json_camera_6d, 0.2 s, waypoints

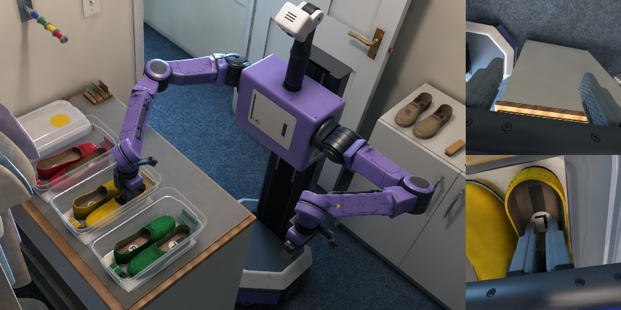R -344 141 1688, -11 69 71, 71 56 -43, 13. L 184 278 1464, -11 69 72, -71 46 -54, 94. Base. Camera 2204, 11 -69 -72
{"right": {"position": [-0.344, 0.141, 1.688], "rotation": [0.697, -0.459, 0.551, 0.709, 0.558, -0.432], "gripper": 0.013}, "left": {"position": [0.184, 0.278, 1.464], "rotation": [0.699, 0.568, -0.435, -0.707, 0.456, -0.541], "gripper": 0.094}, "base": [0.000, 0.000, 0.000]}

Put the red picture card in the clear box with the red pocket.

{"right": {"position": [-0.338, 0.115, 1.662], "rotation": [0.696, -0.456, 0.555, 0.709, 0.560, -0.429], "gripper": 0.013}, "left": {"position": [0.184, 0.277, 1.464], "rotation": [0.699, 0.568, -0.435, -0.707, 0.456, -0.541], "gripper": 0.094}, "base": [0.000, 0.000, 0.000]}
